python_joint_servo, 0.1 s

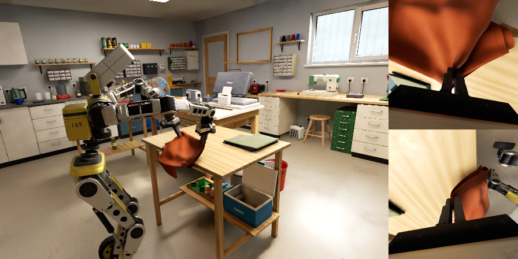R joints 96 18 -119 50 -48 69 96, 581 -116 105, -6 32 -95, -96 -26 -3, 7. L joints 109 29 -125 104 78 -51 -83, 503 110 104, 37 -8 -92, -26 95 -19, 7. Torso joints 398. Base. Camera 86 -1297 549, 34 90 -27, 93 -36 -5
right.servo_j([1.683, 0.308, -2.070, 0.879, -0.846, 1.209, 1.681])
right.gripper.move(0.007)
left.servo_j([1.907, 0.511, -2.188, 1.817, 1.364, -0.888, -1.450])
left.gripper.move(0.007)
torso.move(0.398)
base.move(0.000, 0.000, 0.000)

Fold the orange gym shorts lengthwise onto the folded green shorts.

right.servo_j([1.657, 0.276, -2.067, 0.820, -0.849, 1.196, 1.675])
left.servo_j([1.877, 0.523, -2.175, 1.741, 1.428, -0.858, -1.580])
left.gripper.move(0.006)
